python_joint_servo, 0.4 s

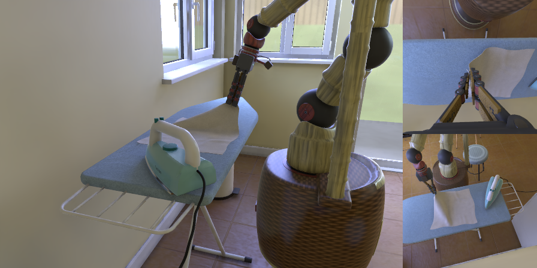R joints 35 -32 24 128 18 50 -47, 331 -129 991, 28 9 -95, -4 100 8, 2. Torso joints 84. Camera 76 984 1254, 31 -89 -33, -95 -32 0
arm.servo_j([0.610, -0.557, 0.423, 2.241, 0.314, 0.870, -0.825])
arm.gripper.move(0.002)
torso.move(0.084)

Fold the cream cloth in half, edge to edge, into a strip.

arm.servo_j([0.208, -0.685, 0.341, 2.309, 0.032, 0.880, -0.279])
arm.gripper.move(0.000)
